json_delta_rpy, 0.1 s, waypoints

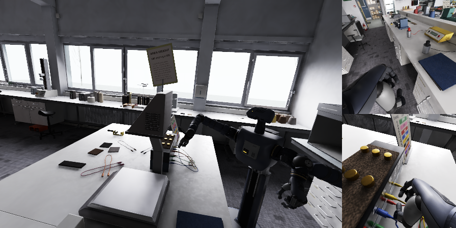R 526 -430 130, 47 -13 -87, -62 -75 -23, 7, tips 15 31 106, 19 62 108, 7 45 63, -10 43 56, -22 42 51. L 460 362 221, 30 -37 -88, -64 -76 10, 7, tips 17 -31 106, 18 -63 108, 7 -44 74, -10 -40 66, -21 -39 60. Base. Camera 1225 567 761, -50 -83 -25, -87 49 7

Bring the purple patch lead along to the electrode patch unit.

{"right": {"position": {"x": -59.6, "y": 50.4, "z": 24.2}, "rotation": {"roll": -3.0, "pitch": 1.4, "yaw": 5.1}, "thumb": {"thumb_x": 2.2, "thumb_y": 0.2, "thumb_z": 0.6}, "index": {"index_x": -1.0, "index_y": 1.0, "index_z": 0.0}, "middle": {"middle_x": -1.0, "middle_y": -0.5, "middle_z": 8.4}, "ring": {"ring_x": 0.1, "ring_y": -2.4, "ring_z": 5.2}, "little": {"little_x": -0.1, "little_y": -1.3, "little_z": 4.2}}, "left": {"position": {"x": -0.9, "y": 0.3, "z": 0.4}, "rotation": {"roll": 0.0, "pitch": -0.1, "yaw": 0.0}, "grip": 0.07, "thumb": {"thumb_x": 0.1, "thumb_y": 0.0, "thumb_z": 0.0}, "index": {"index_x": -0.2, "index_y": 0.2, "index_z": -0.1}, "middle": {"middle_x": 0.0, "middle_y": -0.1, "middle_z": 0.2}, "ring": {"ring_x": -0.1, "ring_y": 0.1, "ring_z": -0.1}, "little": {"little_x": 0.3, "little_y": -0.1, "little_z": 0.1}}, "base": {"forward": -0.1, "left": 0.0, "turn_left": 0.0}}
